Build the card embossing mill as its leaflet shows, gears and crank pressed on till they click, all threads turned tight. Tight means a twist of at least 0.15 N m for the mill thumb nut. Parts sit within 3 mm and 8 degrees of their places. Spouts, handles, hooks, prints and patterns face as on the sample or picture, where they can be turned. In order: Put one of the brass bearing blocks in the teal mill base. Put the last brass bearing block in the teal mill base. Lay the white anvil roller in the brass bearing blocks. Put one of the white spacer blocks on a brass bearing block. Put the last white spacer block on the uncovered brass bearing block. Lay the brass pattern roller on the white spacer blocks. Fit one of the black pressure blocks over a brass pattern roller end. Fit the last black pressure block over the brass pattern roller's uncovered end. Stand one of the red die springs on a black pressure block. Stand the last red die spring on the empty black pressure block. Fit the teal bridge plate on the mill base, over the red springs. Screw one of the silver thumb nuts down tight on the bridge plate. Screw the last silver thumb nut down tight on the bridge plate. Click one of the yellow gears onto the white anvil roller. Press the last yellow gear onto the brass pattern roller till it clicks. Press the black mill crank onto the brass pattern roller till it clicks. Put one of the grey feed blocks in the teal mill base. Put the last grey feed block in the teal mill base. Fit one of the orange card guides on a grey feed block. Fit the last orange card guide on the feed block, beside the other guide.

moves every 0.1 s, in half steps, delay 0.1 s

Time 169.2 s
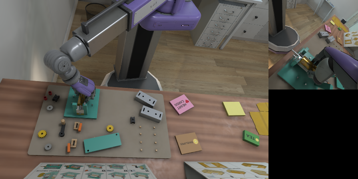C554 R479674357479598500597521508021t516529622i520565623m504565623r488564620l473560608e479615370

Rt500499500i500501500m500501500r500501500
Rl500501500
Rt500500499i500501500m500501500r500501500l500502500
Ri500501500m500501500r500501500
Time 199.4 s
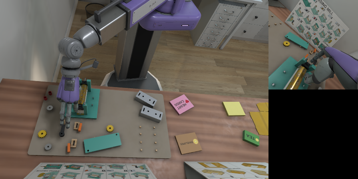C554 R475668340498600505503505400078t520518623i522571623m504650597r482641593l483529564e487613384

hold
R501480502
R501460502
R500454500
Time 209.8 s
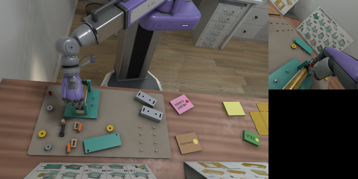C554 R478667340499600496526497404000t516540622i516562622m507532570r492528564l483531556e484614386

R500498500
hold
hold
hold
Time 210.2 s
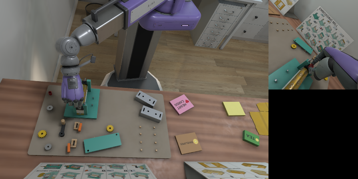C554 R478667340499600496526497404000t516540622i516562622m507532570r492528564l483531556e484614386

hold
Rt501508497i501491498
Rt500501500i500498500r500500499
Rt500499500i500501500r500500499
Rr499500500
Rt500499499i500501500r499500500
Rt500499500i500501500r501500500
Rt500496500i499504500r501500500
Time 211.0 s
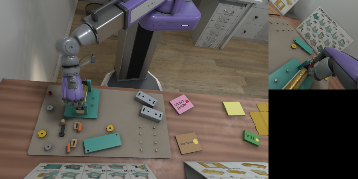C554 R478667340499600496526497404000t515538622i516564623m507532570r492528565l483531556e484614386

Rt500490500i499508500m500500503r500500503l500499504
Ri500506500m500502511r499502506l500499507
Rt500493500i500502500m500501508r499502509l499500507
Ri500499500r499501505l500500506
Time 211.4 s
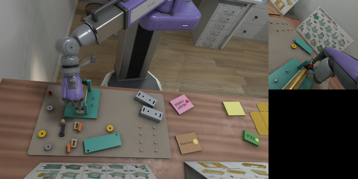C554 R478667340499600496526497404007t515529622i515571623m507533576r492529569l483530561e484614386

Ri500497500m499501506r499501503l500502508
Rr499501505
Rr500501503l500501503
R501490502m500501503r500501502l500501502
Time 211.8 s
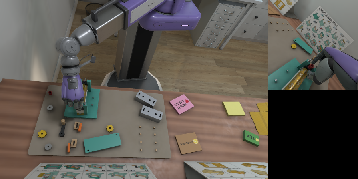C554 R478667340499600496526497404008t515527622i515568623m506534583r491531576l482532568e484614386

R495470504m500501502r500500501l500501502
R478456515500502500500m500501502
R448458534m500502502
R420478551502502499500
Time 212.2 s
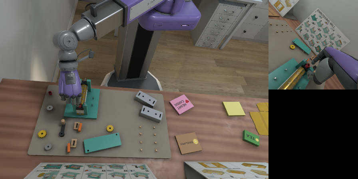C554 R473660344499600497525497403009t515527622i515568623m506535586r491531578l482532570e480608389

R402504560504502498500
R402532560504504500500
R408556557
R417570553503502501500
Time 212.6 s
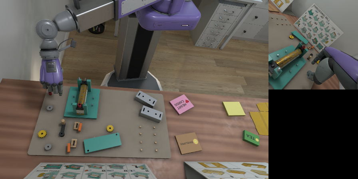C554 R453665356500600498524498403010t515527622i515568623m506536587r491531579l482532570e463612398

R428574548503502501500
R443570538503502501500
R467558523
R485542510
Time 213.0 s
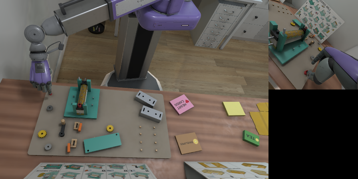C554 R442679364500600499523499403010t515527622i515568623m506537587r491531579l482532570e453622403

R496518502
R501504502
R503498501
hold
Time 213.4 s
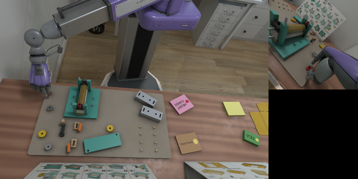C554 R441683364500600500523500403010t515527622i515568623m506537587r491531579l482532570e451627404

R502502499
R501510497
R503516496
R502518499
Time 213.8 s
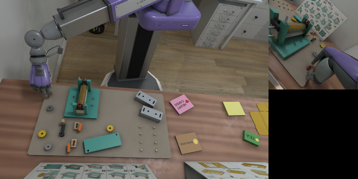C554 R441685364500600500523500403010t515527622i515568623m506537587r491531579l482532570e451629403

R502514499
hold
hold
hold
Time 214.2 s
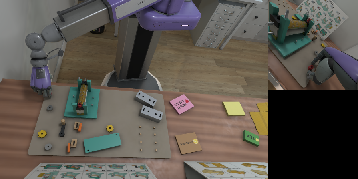C554 R441687364500600500522500403010t515527622i515568623m506537587r491531579l482532570e451630403

Rt500502500
Rt500504500i500498500
Rt500504500
Rt500504500i500497500
Rt500504500i501496499
Ri501496499
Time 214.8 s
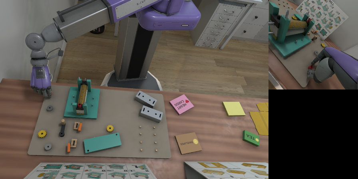C554 R441687364500600500523500403003t515532622i515565623m506537587r491531579l482532570e451630403

Rt499504500i500498500
Ri499502500
Rt500503500
Rt500503500i500499500
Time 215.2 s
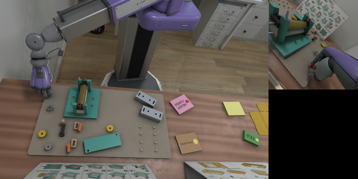C554 R441687364500600500523500403000t515536622i515564623m506537587r491531579l482532570e451630403

Rt500504500i500496499
Ri501495499
Rt500501500i500499500
Rt501507497i501494499m500499498r500499497l501500499
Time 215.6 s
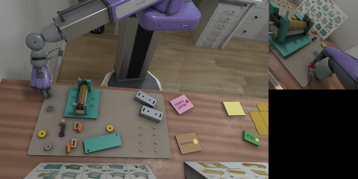C554 R441687364500600500522500403000t515537622i516563622m506537587r491531579l482532570e451630403

Rt502513494i502488497m500498496r500499496l501499496
Rt502514493i502485496m500498496r500499496l502499496
Rt502514494i502485496m500498496r500499496l502499496
Rm500498496r500499496l502500496
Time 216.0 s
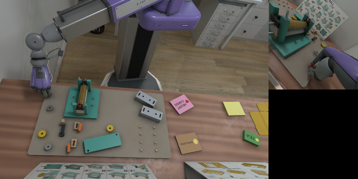C554 R441687364500600500523500403000t515539621i516562622m506535584r491530575l483531566e451630403

Rm500498496r500499496l501499496
Rm500498496r500499496l501499496
Rm500499496r500499496l500499496
R501490502m501499496r500499496
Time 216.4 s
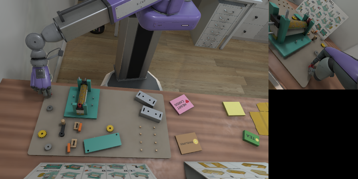C554 R441687364500600500522500403000t515539621i516561622m506533580r492529571l484530561e451630403

R501466502m501499496r500499496l500500498
R502436499m500499496r500499496l500501498
R502406499m500499496r500500496
R507386501m500499496
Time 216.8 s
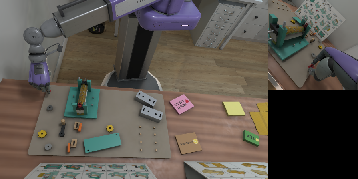C554 R441675364500600500522500403000t515539621i516561622m507532575r492528567l483531557e452620403

R517378503502500499500
R539390508m500500497r500500497
R578426514501498497500
R611464520501496497500
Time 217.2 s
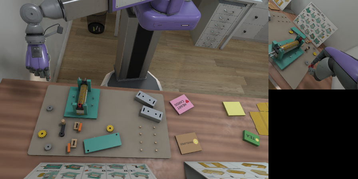C554 R446655365500600500522500403000t515539621i516561622m507532572r492528565l483531557e456605404

R629490525500496496500m500500498r500501498
R625508525500496496500
R608530522503496496500
R580544515
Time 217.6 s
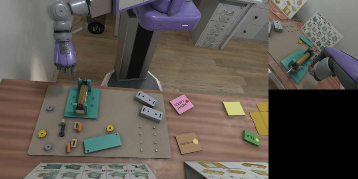C554 R471654370502600501525500403000t515539621i516561622m507532570r492529565l483531557e477601409

R541550507501498497500
R512542503
R500524500
hold
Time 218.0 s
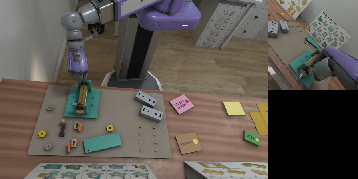C554 R478664371503600502526501403000t515539621i516561622m507532570r492529564l483531557e486610411

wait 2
R500500500498500501500
R501504502495502503500
R501508502495502503500
R501510502
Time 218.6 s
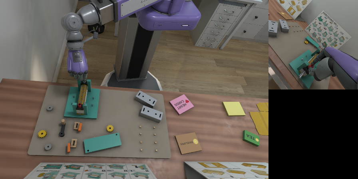C554 R478664371502600500526499403000t515539621i516561622m507532570r492529564l483531557e486610412

R501512502
R500512500
R500508500
hold
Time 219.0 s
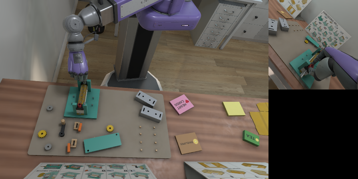C554 R478667371502600499525498403000t515539621i516561622m507532570r492529564l483531557e486613413

hold
hold
hold
R500502500
hold
R500500500
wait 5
Rt501513495
Rt501506498i501493499r500500499
Rt500499500i500501500r500499500l501500500
Rr499500500l499500500
Ri500501500r500500499l499500500
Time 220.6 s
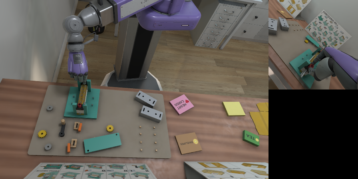C554 R478667371502600499525498403000t515537621i516563622m507532570r492529565l482531556e486613413

Rt500499500i500501500r500501500l500500501
Ri500502500l501500500
Rt500494500i499505501m500500502r500500501l501500502
R502498499t500492500i499505500m500501507r500500503l500500505
Ri499503500r500499506l500500509
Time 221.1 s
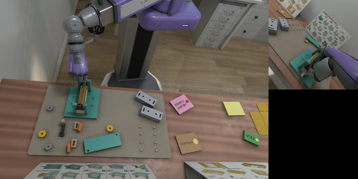C554 R478667371502600499525498403002t515533621i515567623m507532572r492529566l483531558e486613413

Rm499503511r499502509l500500506
Ri500499500m499502507l500501508
Rm500502506r499502505l500501506
R500486500m500501503r500501503l500501506
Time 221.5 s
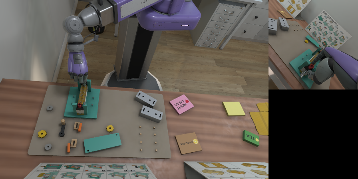C554 R478667371502600499525498403007t515529621i515567623m506535582r491531575l482531567e486613413

R500466500m500501503r500500502l500501502
R501456502m500501504r500500501l500501502
R503456501
R502468499m500501502
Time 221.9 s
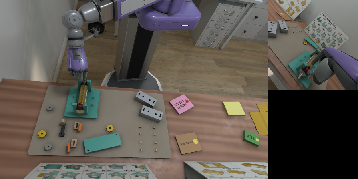C554 R478660371502600499525498403007t515529621i515567623m506536586r491531578l482532569e486608413

R500486500l500500501
R500496500
hold
hold
Rt500498501i500502500m500500501
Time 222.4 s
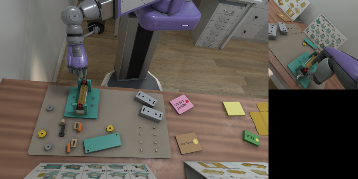C554 R478658371502600499525498403008t515529621i515567623m506536587r491531578l482532570e486605413

Rt500489503i501512501m499506510
Rt500476503i504525499m498524529
Rt500467501i504531497m499553535
Rt500471498i507526496m501561525
Ri506515497m502541510
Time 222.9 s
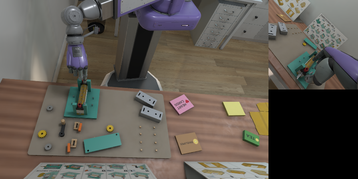C554 R478658371502600499525498403064t515503625i518594622m504569620r491531578l482532570e486605413

Rm501524500
hold
Ri501500500m500503499
R507500486t500503500i500496501m500495500
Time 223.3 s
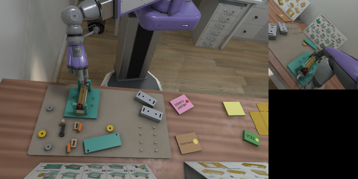C554 R478658371502600499525498403093t515490622i524603619m506604623r491531578l482532570e486605413

R516500464t500507500i500493502m500490500
R531500434t500510500i500491503m500489500
R541498409499500503500t500511500i500493502m500490500
R549498390t500509500i500494502m500496500
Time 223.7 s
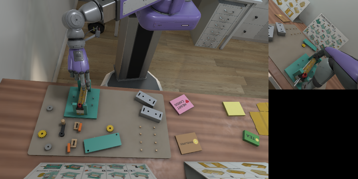C554 R481658364502600499525499403085t515496622i524597621m506595623r491531578l482532570e489605407

R551498385t500504500i500497501m500497500
R552500382t500503500i500496501
R554500381497498499500i500499500m500498500r500500499
R553498379t500507500i500496501m500495500r500499497l501500498
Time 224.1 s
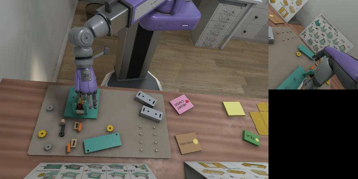C554 R493658338501600499526499403070t515505622i524591623m506589623r491531578l482532570e498605381

R554498381t500501500i500499500m501500500r500500499l500500501
R548518393498500501500t500503500i500498500m500499500l500500501
R540550412t500497500i500501500m500503500r500501501
R526580443t500498500
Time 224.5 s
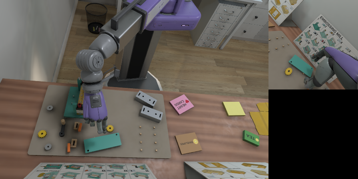C554 R502659317501600499527499404065t515508622i524589623m506588623r491531577l482532570e503606365

R510600475i500501500
R502594495
R499572503
R499540503
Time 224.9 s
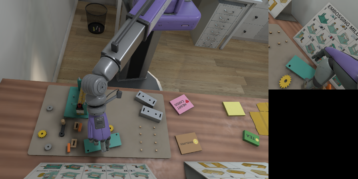C554 R505677309501600499527499404068t515506622i524590623m506590623r491532578l481532570e505622357

R499516503
hold
R501498502
hold
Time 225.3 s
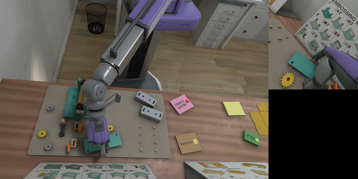C554 R505683309500600498526498404068t515506622i524589623m506590623r491532578l481532570e505627357

hold
hold
R501496502
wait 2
R500500500
R500514500
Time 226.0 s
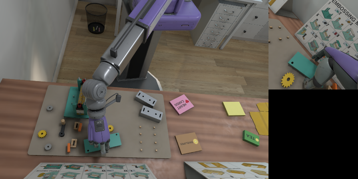C554 R505682309500600498526498404068t515506622i524589623m506590623r491532578l481532570e505627357

R500524500
R498520501
hold
hold
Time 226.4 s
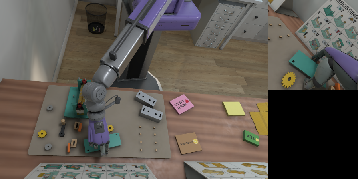C554 R505686309501600499526498404068t515506622i524589623m506590623r491532578l481532570e505630357

hold
Rt500504500i500498500m500497500
Rt500506500i500496500m500495500
Ri500496500
Ri500495500m500495500
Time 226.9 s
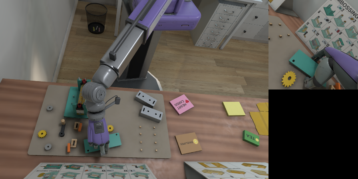C554 R505686309500600498526498404060t515511622i524586623m506586623r491532578l481532570e505630357

Ri500494500m500495500
Ri500494500m500495500
Rt500501500i500495500m500495500
Rt500503500i500495500m500494500
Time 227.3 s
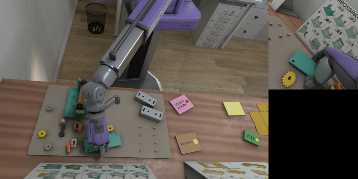C554 R505686309500600498526498404053t515512622i524580623m506581623r491532578l481532570e505630357

Rt500502500i500495500m500494500
Rt500504499i500498500m500498499
Rt501514498i499495500m500495499r500499496l501500498
Rt502523495i499491499m500491497l502499496
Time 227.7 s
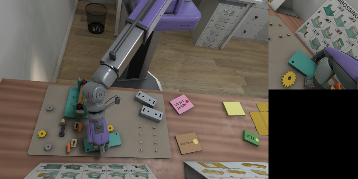C554 R505686309500600499526498404051t515513622i524578623m506578623r491532578l482532570e505630357

Rt502523495i499488499m500488497r500499496
Rt501524495i499486499m500486497r500499496l502500496
Rr500499496l502500496
Rr500499496
Ri499487498r500499496l501499496
